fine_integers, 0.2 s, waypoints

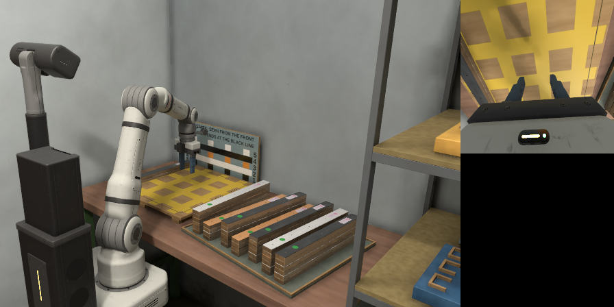R 547 145 118, -1 1 -100, -14 -99 0, 52. Base. Camera -692 -918 694, 79 54 -30, 57 -82 2
54692,14512,11763,-31290,2231,143,5218,0,0,0

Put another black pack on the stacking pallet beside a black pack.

53690,8861,12289,-31372,2410,63,5218,-26,0,1
